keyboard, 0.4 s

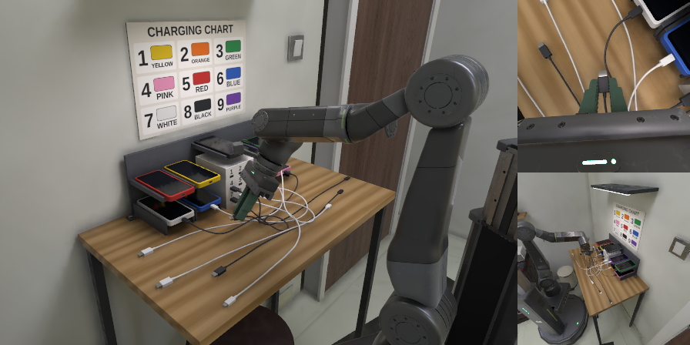R -37 465 793, -47 87 -18, -35 0 94, 15. Camera 1384, 1 41 91, 100 -2 0

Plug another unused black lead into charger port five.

> d4 r16 w32 e17 x15
